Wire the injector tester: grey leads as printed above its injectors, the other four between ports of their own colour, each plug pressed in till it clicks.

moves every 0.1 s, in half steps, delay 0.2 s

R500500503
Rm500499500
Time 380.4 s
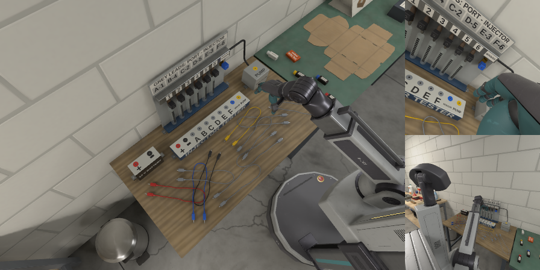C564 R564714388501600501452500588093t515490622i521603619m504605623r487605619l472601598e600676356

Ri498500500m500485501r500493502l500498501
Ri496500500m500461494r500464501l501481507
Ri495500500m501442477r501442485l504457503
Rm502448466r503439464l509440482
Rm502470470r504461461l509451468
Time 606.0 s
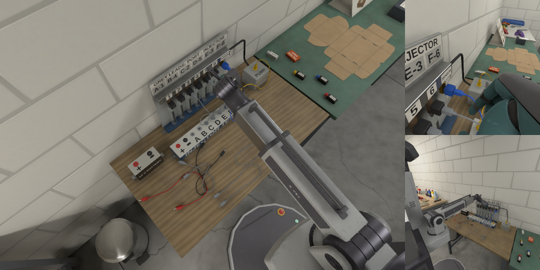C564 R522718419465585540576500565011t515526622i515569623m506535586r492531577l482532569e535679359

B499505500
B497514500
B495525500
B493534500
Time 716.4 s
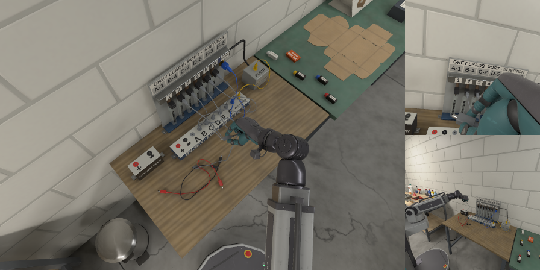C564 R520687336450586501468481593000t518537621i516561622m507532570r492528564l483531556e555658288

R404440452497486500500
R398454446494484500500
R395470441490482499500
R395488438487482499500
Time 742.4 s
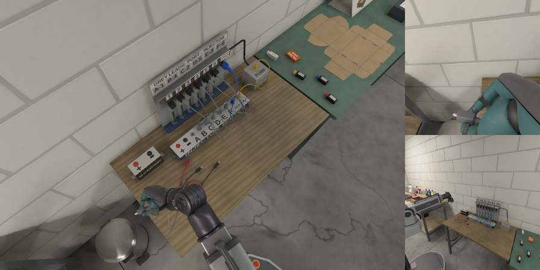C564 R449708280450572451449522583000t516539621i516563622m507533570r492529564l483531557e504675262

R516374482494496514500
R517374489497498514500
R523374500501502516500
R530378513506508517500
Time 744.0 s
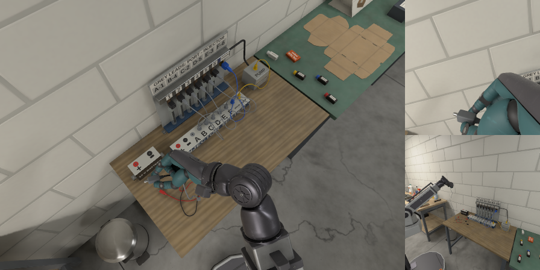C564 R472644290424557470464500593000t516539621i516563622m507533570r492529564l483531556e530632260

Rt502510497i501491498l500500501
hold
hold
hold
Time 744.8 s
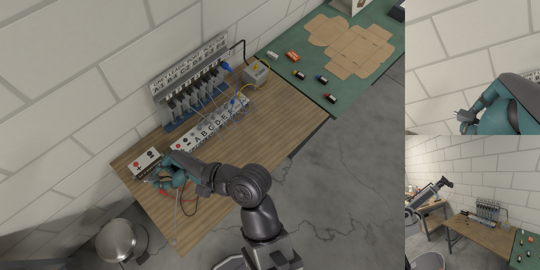C564 R472644290424557470464500593000t517539622i516564622m507533570r492529564l483531556e530632260

hold
hold
Rt500509496
hold
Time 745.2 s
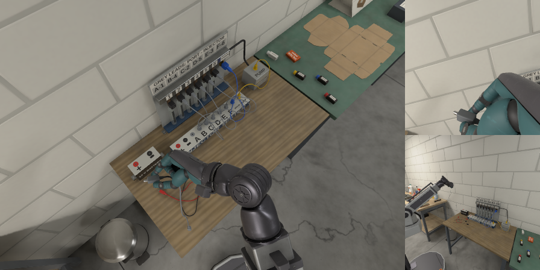C564 R472644290424557470464500593000t517539622i516564622m507533570r492529564l483531556e530632260

hold
hold
hold
hold
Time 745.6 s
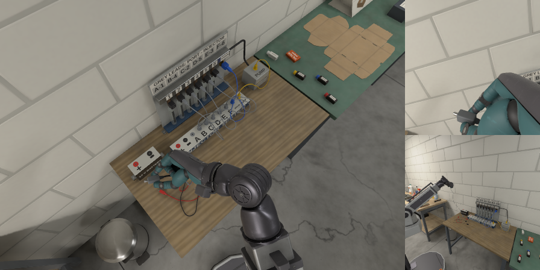C564 R472644290424557470464500593000t516539622i516564622m507533570r492529564l483531556e530632260

hold
hold
hold
hold
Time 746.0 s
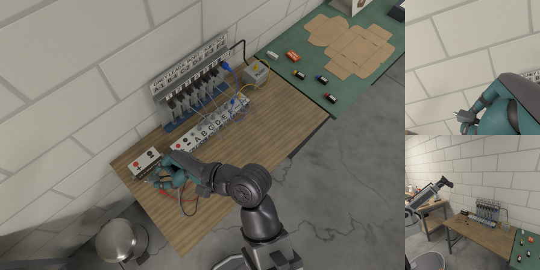C564 R472644290424557470464500593000t516539622i516564622m507533570r492529564l483531556e530632260

hold
hold
hold
hold
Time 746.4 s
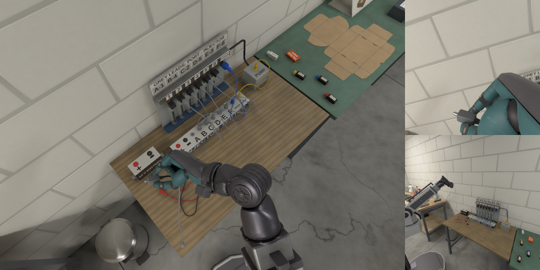C564 R472644290424557470464500593000t516539622i516564622m507533570r492529564l483531556e530632260

hold
hold
hold
hold
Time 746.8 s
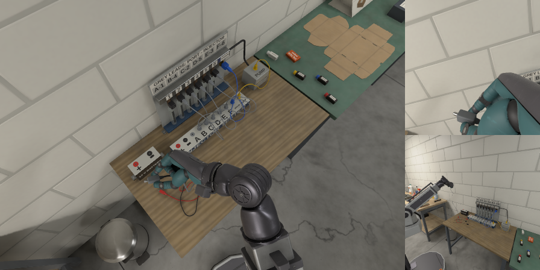C564 R472644290424557470464500593000t516539622i516564622m507533570r492529564l483531556e530632260

hold
hold
hold
hold
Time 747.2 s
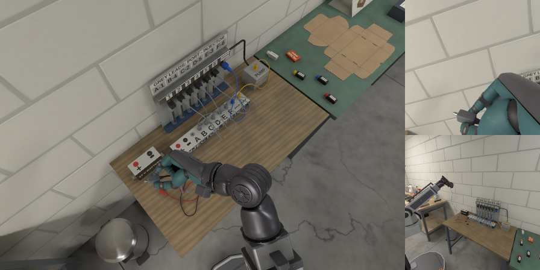C564 R472644290424557470463500593000t516539622i516564622m507533570r492529564l483531556e530632260

hold
hold
hold
hold
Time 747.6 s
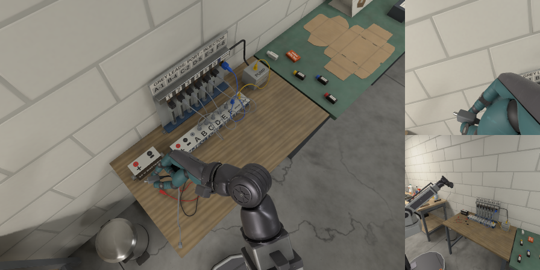C564 R472644290424557470464500593000t516539622i516564622m507533570r492529564l483531556e530632260

hold
hold
hold
hold
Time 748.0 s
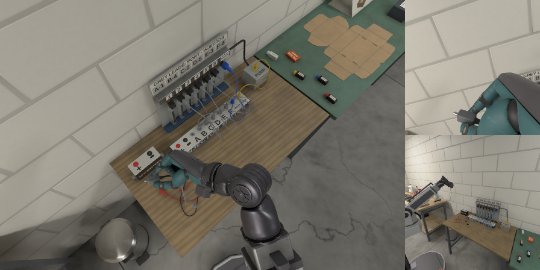C564 R472644290424557470464500593000t516539622i516564622m507533570r492529564l483531556e530632260

hold
hold
hold
hold
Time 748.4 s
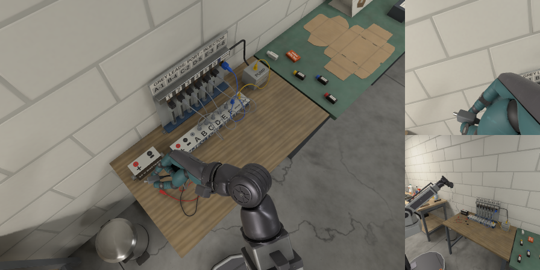C564 R472644290424557470463500593000t516539622i516564622m507533570r492529564l483531556e530632260

hold
hold
hold
hold
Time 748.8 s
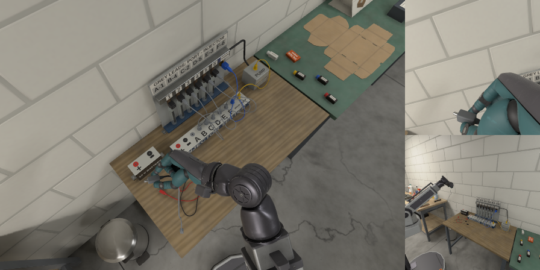C564 R472644290424557470464500593000t516539622i516564622m507533570r492529564l483531556e530632260

R523502517500506500500
R547504533500512500500
R572506547500518500500
R586508555500520500500
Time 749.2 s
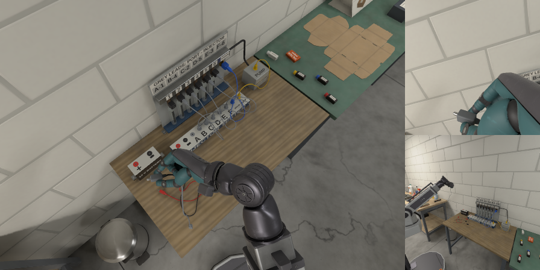C564 R475645292423557472466500594000t516539622i516564622m507533570r492529564l483531556e531632260

R596510562504520496500t501511496i501489498
R602514568510520490500t501513495i502486497
R602524568511516486500t502515494i503484496
R596538568513512482500t502518492i502483495
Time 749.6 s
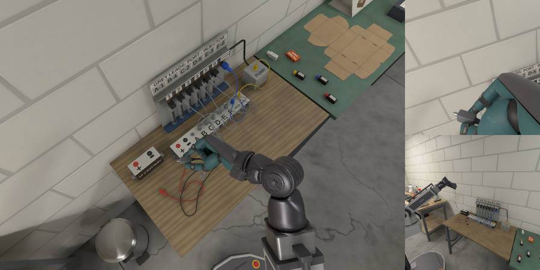C564 R494646304421559484479499598000t516539622i516563622m507533570r492529564l483531556e543633263

R585562565510508479500t503520491i503482495
R574580559510504476500t503521490i503481494
R564594555508498475500
R555600555507494473500t503520491i503480494
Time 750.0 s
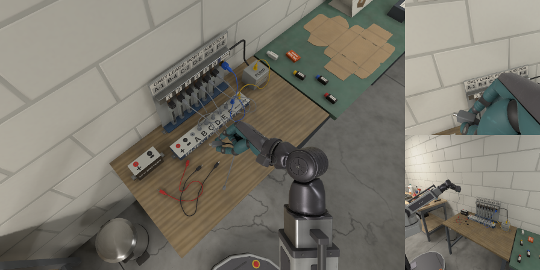C564 R513657317428569495486493599000t516539622i516563622m507533570r492529564l483531556e555637270

R549602561506492472500
R545600565506490472500
R544600566506488472500
R540598568506486472500
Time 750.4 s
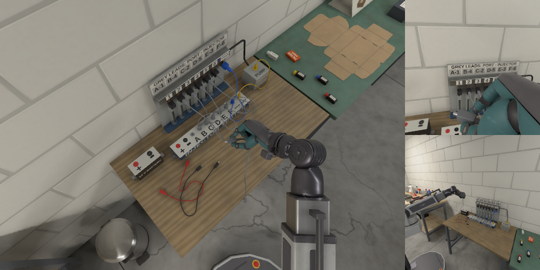C564 R526678329442582495479491597000t516539622i516563622m507533570r492529564l483531556e562648280

R537598571504484473500
R535598572504482476500
R533600572501482479500
R523602571501484479500
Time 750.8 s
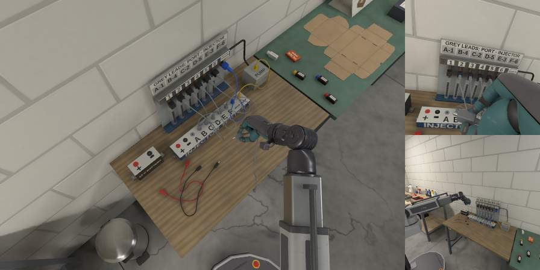C564 R534697341457590493468493595000t516539622i516563622m507533570r492529564l483531556e566660295

R499604566499484476500
R475608559499484470500
R445602547504492459500
R419594533510498448500
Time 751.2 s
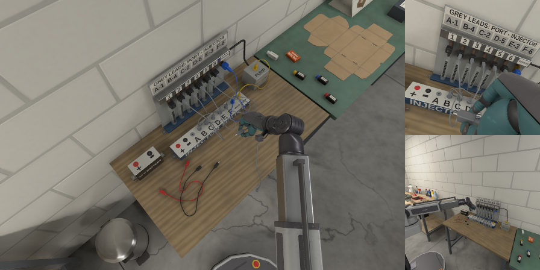C564 R538722357476596487454500589000t517539622i516563622m507533570r492529564l483531556e566674313

R400580516518500442500
R391568504527500442500
R388558493534496443500
R391548487540488446500
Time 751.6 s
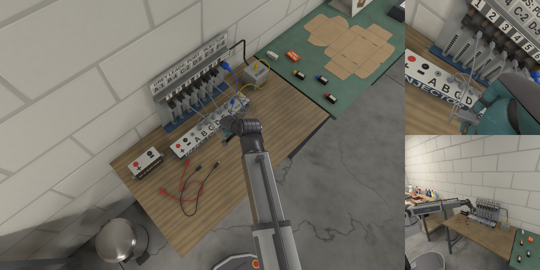C564 R525740363508599493453510588000t517539622i516563622m507533570r492529564l483531556e541686319

R391546487542480452500
R393548491544476456500
R394556504541470459500t501518492i503482495
R401564520540466463500t501516494i503484496
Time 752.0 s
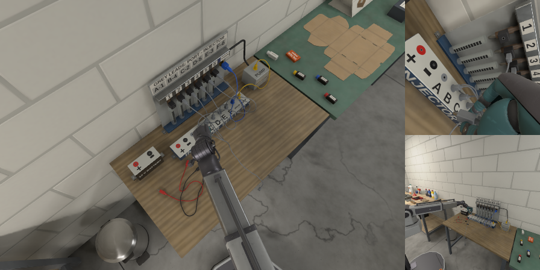C564 R504751363544587521449505586000t517539622i516563622m507533570r492529564l483531556e509700307

R425568544533470470500t501518492i503482495
R452566562524476476500t502521491i503480494
R483552568516486484500t502522490
R506536562508494492500
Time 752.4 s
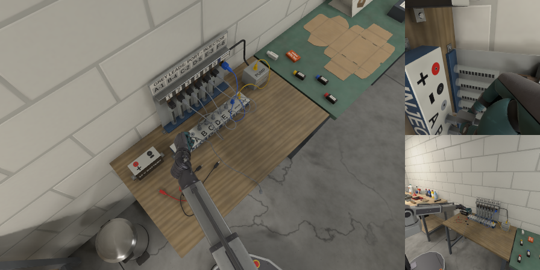C564 R483764369557561556430500571000t516539622i516562622m507533570r492529564l483531556e489721302

R517522551504500496500t502521490
R516512535501502499500t502518492i502484495
R510504518t501512495i501491498
Rt501510496i501492498
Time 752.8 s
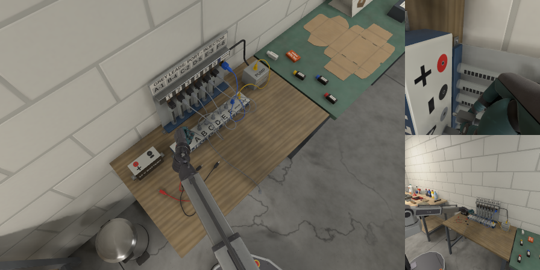C564 R483771380558554561427501568000t516539622i516562622m507533570r492529564l483531556e488733312

R501500501
Rt500509497
hold
hold
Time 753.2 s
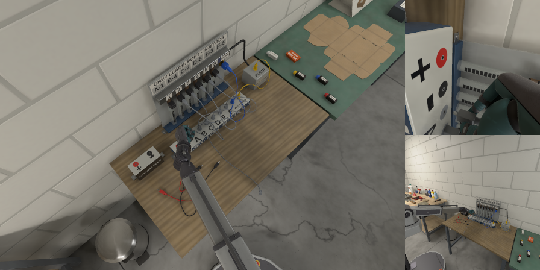C564 R484772383558554561427500569000t517539622i516563622m507533570r492529564l483531556e488733314

hold
hold
hold
R504504501494500503500
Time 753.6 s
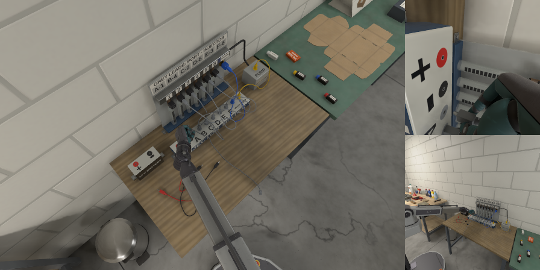C564 R484772383558554561428500569000t517539622i516563622m507533570r492529564l483531556e488733314

R507508504487500507500
R508508506486500508500
R508508506486500508500
R504508504492500506500
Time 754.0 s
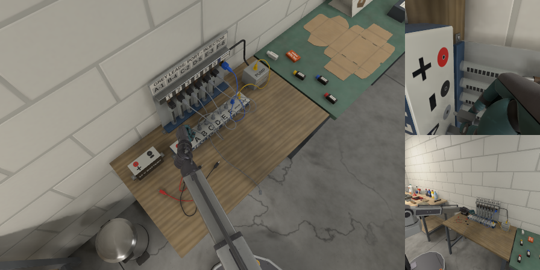C564 R485773383557559558428502569000t517539622i516563622m507533570r492529564l483531556e489732315

R501506501
R500506500
R501506501
R501510501
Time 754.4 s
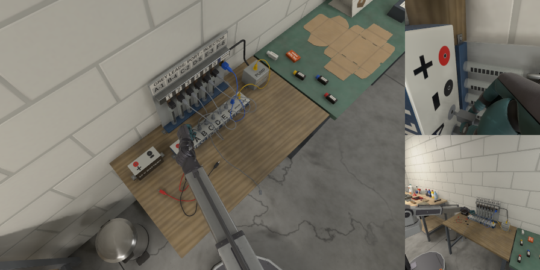C564 R486775383555563555427503569000t517539622i516563622m507533570r492529564l483531556e491731317

R501512501
hold
Rt501512495i502489498
Rt501514494i502487497
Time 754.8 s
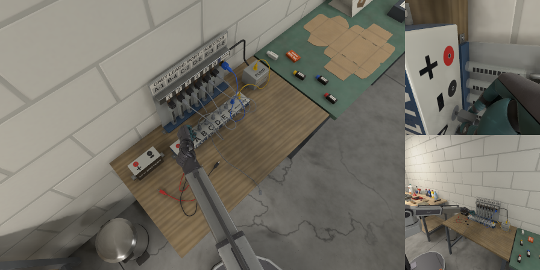C564 R486776383555563555427503569000t516539622i516563622m507533570r492529564l483531556e491733318

Rt502516493i503484496
Rt502517492i503482495
Rt503523489i504476492m500500501
R501508501500500497500t505532481i507465485l501500501
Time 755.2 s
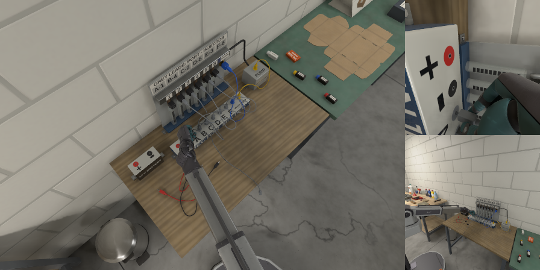C564 R486776383555563555427503569000t516540622i516564622m507533570r492529564l483531556e491733318

R503510500501500496500t505533480i507464484
R501512499500500494500
R501514499500500494500t505533480m500500499
R501518499500500494500
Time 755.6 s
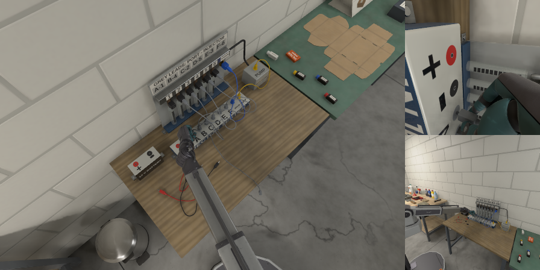C564 R486777383555562556427503569000t516540621i516563622m507533570r492529564l483531557e491734317

R504518499
R504520499
R506518500
hold
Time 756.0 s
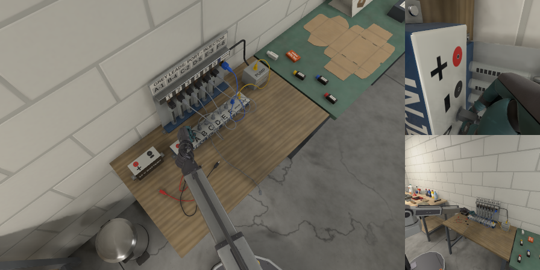C564 R486778383557560556427505569000t516541621i515564622m507533570r492529564l483531557e490735317

Rt506531482
hold
hold
R504512501t506529483i507464485
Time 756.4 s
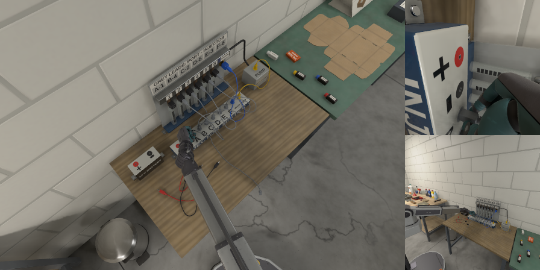C564 R486778383557560557427504569000t515542621i515564623m507533570r492529564l483531557e490736317

R501504501t503515493i503482495r500500499
R499498501t500499500i500501500r500500499l501500500
R494496500r499500500l499500500
R490496499r499500500l499500500
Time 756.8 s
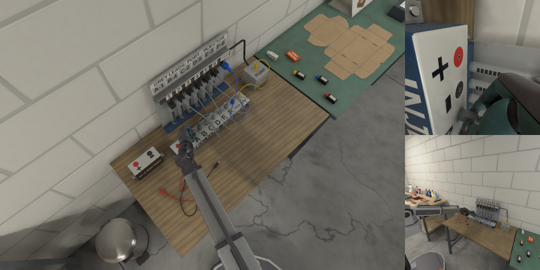C564 R486778383557560556427505569000t515542621i515565623m507533570r492529564l483531557e490736317

R484496493t500500499i500501500r499500500l500500501
R483494483r501500500l501500500
R486480469t500496499i500505500m500500502r501500501l501500502
R497468455t500489500i500507500m500501507r500501505l500500505
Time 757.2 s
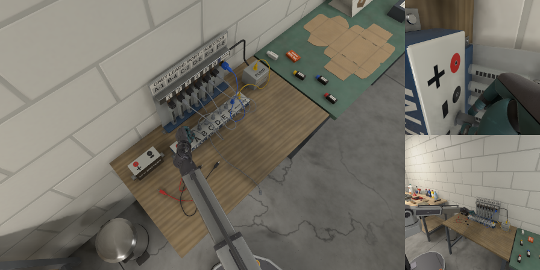C564 R484777382557560556428505569000t515538622i515566623m507533570r492529565l482531557e488735316

R520458438t500488501i500505500m500501506r499501506l500500509
R545456424m500502510l500500506
R566458414i499499500m500502506r500501503l500501507
R579466412m499503505r500501503l500501506
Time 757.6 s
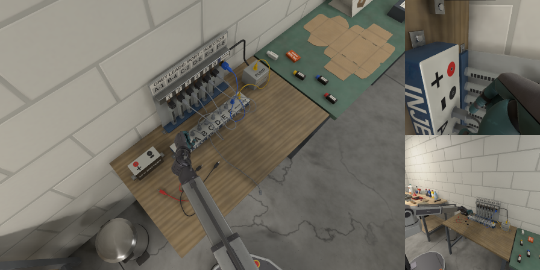C564 R485770371557560556427505569009t515528621i515572623m507533576r492530570l482531562e489729307

R588474412493502496500i500497500m499501503r500501503l500501506
R592482411486502489500m500501503r499501503
R595492417475502480500r499500502
R596498418463500475500m500501502r500500502l500501502
